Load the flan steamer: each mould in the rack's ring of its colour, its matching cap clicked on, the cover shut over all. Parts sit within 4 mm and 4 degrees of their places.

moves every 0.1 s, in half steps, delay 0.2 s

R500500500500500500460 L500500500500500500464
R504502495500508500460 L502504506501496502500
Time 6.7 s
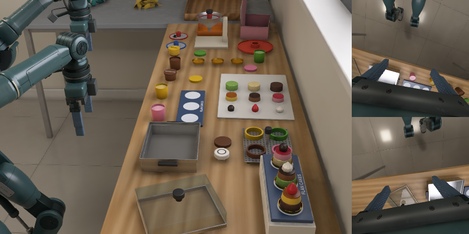C530 R436649503499600500500500600110e392605444 L425635588501600500500500600110e391594653

R511506491501520502460 L504512514500488504500
R520512483501536502460 L511520524498478508500
R527516475500550504460 L514528534498468511500
R531518471500558504463 L516534540498462511500
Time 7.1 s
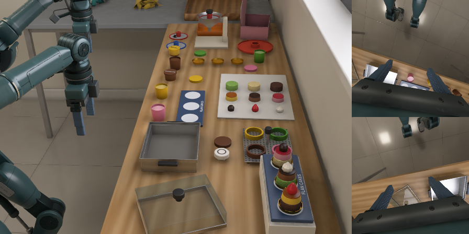C530 R439650501498600500515500599083e392605444 L426638591497600499491501600081e391596655

R531520471502558503500 L518536543498460511500
R532520472502558503500e499502498 L517536544497458514500
R532520472502558503500 L518536543494458513500
R532518472503560501500 L519538545493458512500e486524526
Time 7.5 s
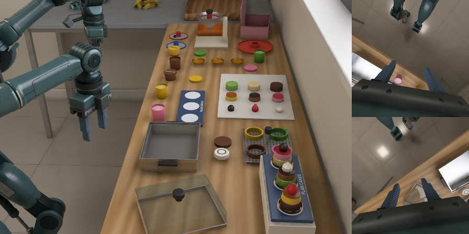C530 R444654495496600502552500586052e393607443 L429645599490599496465501594074e390600659

R532518472503560501500 L518536543493460512500e486522523
R534518471504560502500 L520536542493458512500e486524523
R535518473504558502500 L522538541492458510500e484522522
R534518471504558502500 L522538541489460509500
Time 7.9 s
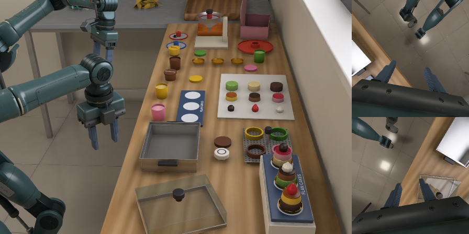C530 R453659488496600507587500549046e393608443 L434654610482597484434500575074e386607666

R532520472504558500500 L520536542489460509500
R532518472504560500500 L522536541488458508500
R534518471504560500500 L523536543487458506500
R535518473503558498500 L524536541489458505500
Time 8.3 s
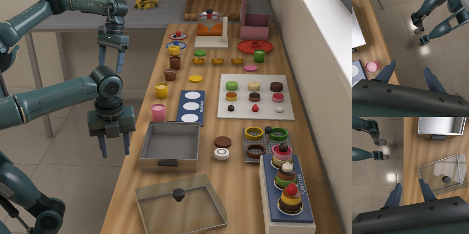C530 R460663482499599511600500505046e394611443 L439662619483594470414500550074e383613671

R535520470503560498500 L524536541489458505500
R535518470503560498500 L524536541486458504500
R535518470503560498500e505502504 L525536543485458503500
R534518471503558498500e506500506 L527536542487460501500
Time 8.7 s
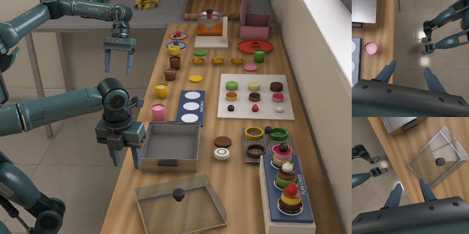C530 R467666476505599513594500466046e394613443 L443669627490590459403500524074e379617674

R535518470505558497500 L527536542486458500500
R534520468505560497500 L527536542487458499500
R534518468502560496500 L526532540489462498500
R535518470502558496500 L522526534489468498500
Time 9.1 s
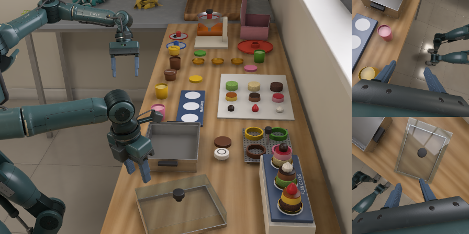C530 R474671470512599512569500428046e395614444 L449677636504585447400500492074e374623677

R534518468502558496500 L515520526492476498500
R529516472500550496500 L509512513496486498500
R522512479500538496500 L503504505
R514506489501524497500
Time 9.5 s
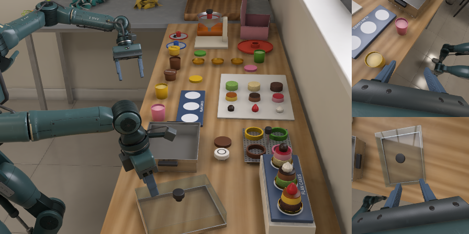C530 R482675463518598506532500405046e398616446 L453682643517581444404500471074e371626680

R507502496
R502500499500502500500
hold
hold
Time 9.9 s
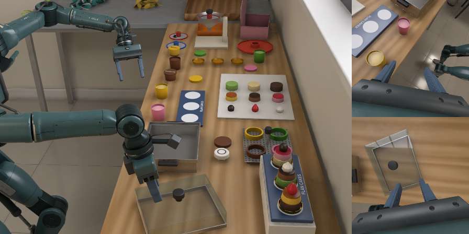C530 R484676460521598504517500401046e399616447 L454683644518581444405500470074e370627680

B503501501
B510505505
B520511511
B529516516
B538521520
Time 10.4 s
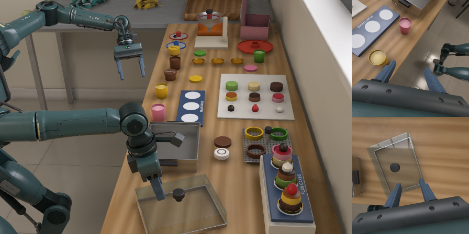C530 R488676463521598504518500402046e402616449 L455682646519581444405501469074e371627681

B544525523
B550528526
B554530528
B557532530
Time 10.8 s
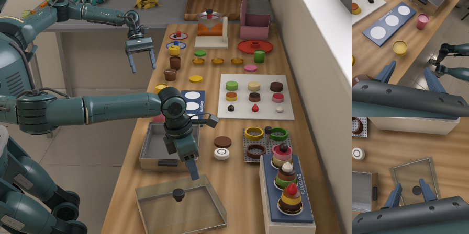C530 R514676487520598505525500403046e431616467 L468683667523581446407501462074e382627696

B557532530
B555532529
B553530528
B548527526
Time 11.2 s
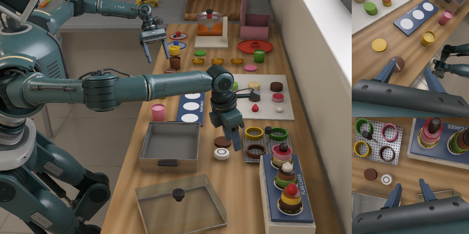C530 R541676515520598507533500406046e455616485 L480683691527581448411500455074e391627710

B543524523
B535519518
B526514514
B517509510
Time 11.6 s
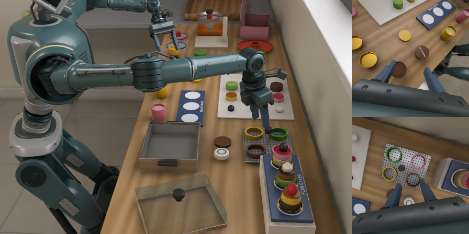C530 R565676546519598508541500409046e486616512 L491683716531581450415500448074e401627731

L499498498 B508504504
hold
hold
R499500498
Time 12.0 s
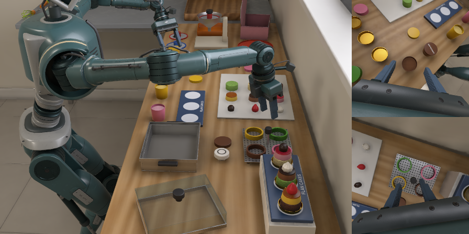C530 R570676553519598509542500409046e491616518 L492683721532581450416500446074e402627734

hold
hold
hold
R501520497 L505516492
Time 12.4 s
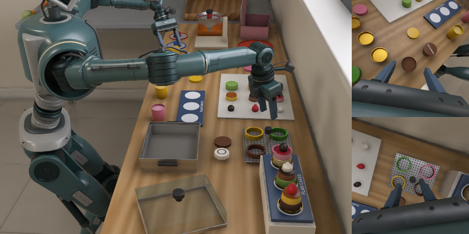C530 R570676552519598509542500409046e491616517 L492683721532581451416500446074e402627734

R501542494 L510534486
R503560493 L512548482
R504564495 L514554481
R504556500 L511548484
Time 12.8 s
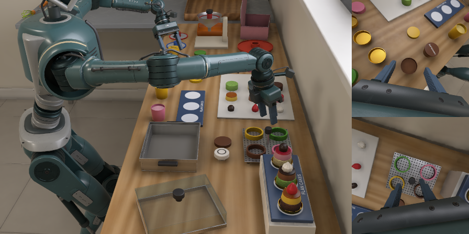C530 R570682551519598509542500409046e491618517 L494688719532581451416500446074e404627734

R503544501 L507538488
R501522502 L504520495
R500506500
R500500500
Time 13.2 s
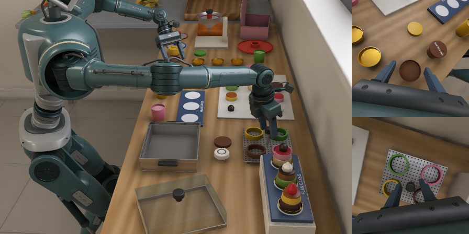C530 R571693551519598509542500409046e493624518 L496697716532581451416500446074e407630733

hold
R500500500500500500460 L500500500500500500473
R500500500500500500460
R500500500500500500460
R500500500500500500466
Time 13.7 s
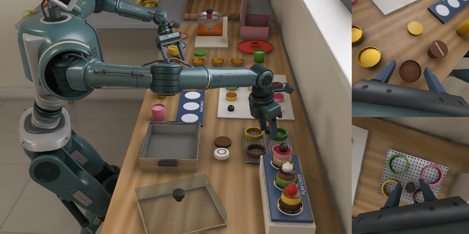C530 R571693551519598509542500409043e493625518 L496697716532581451416500446073e408631733

hold
hold
R500494500 L500494500
R498472501 L499470498500500500494
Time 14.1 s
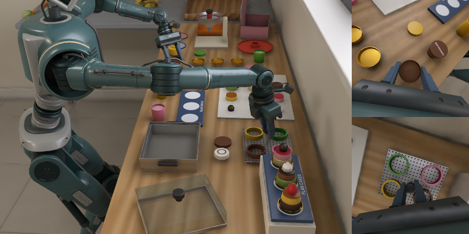C530 R571693551519598509542500409021e493625518 L496697716532581451416500446051e408631733

R494444506500496500500 L496442491500498500500
R472426530500478500500 L481426460500494500500
R443424556500458500500 L468422428500490500500
R423438573500450500500 L457436404500488500500
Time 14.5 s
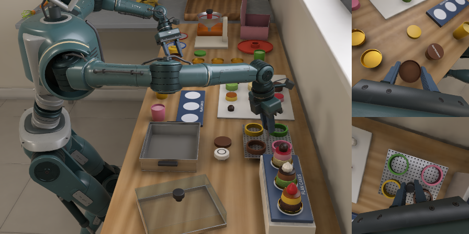C530 R570688552518598509543500410021e492622517 L496691715532581451416500446051e406629734

R416458583500448500500e486470485 L453454390500488500500e453488504
R414472589500448500500e492476495 L452466386498488501500e465490501
R415478586500450500500e497482502 L452470388498488501500
R428482570501458502500e500488507 L456478407498490501500
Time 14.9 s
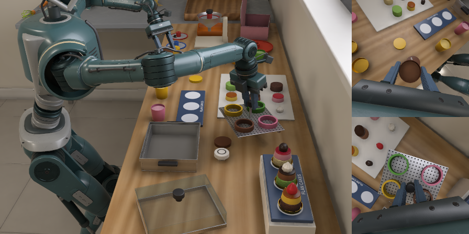C530 R555675567515598515572500431021e489614513 L487677695536581455421501439051e394626735

R449488550501470502500 L469484434498492501500
R472492527501484502500 L484492465
L495496489
R500498500500500500500
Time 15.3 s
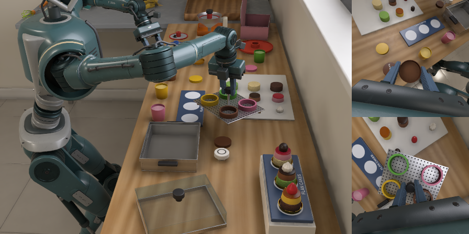C530 R539671583509598519591500458021e488611514 L478672674540581457426501432051e391624735

L500500500
hold
B500502494
B500506483
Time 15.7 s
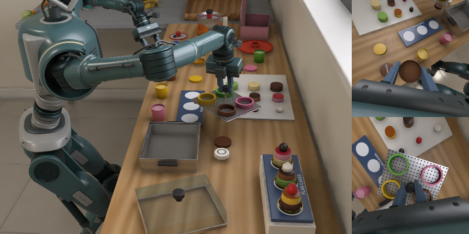C530 R539670583508598519591500458021e488611514 L478672674540581457426500432051e391624735

L500500500 B500511470
B500515458
B501519448
B501522441
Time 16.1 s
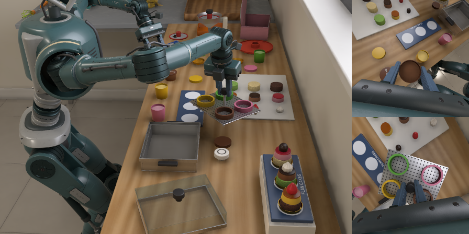C530 R537670577510598518588500452021e483611512 L482672671537581455422500437051e397624737

B502524433
B502526428
B502527425
B502528424
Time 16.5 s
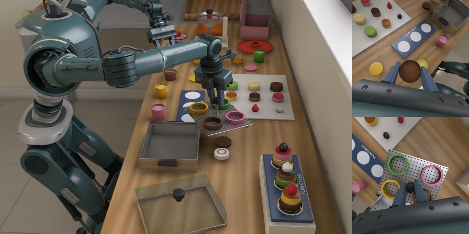C530 R528670560513598516577500437021e465611506 L492672663527581448412500453051e420624743

B502527425
L500500500499500498500 B502526428
B502523435
B501521442
